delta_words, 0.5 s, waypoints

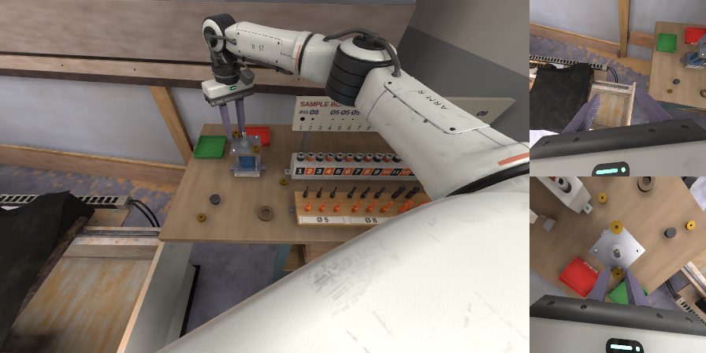R -96 353 485, 0 100 0, -82 0 -57, 34. L -447 164 125, -14 87 48, 96 -1 29, 85. Base. Head -26 50. Camera 489, 0 77 64, 100 0 0

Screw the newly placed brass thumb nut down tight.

R right 0 close 34 L right 0 B500500500
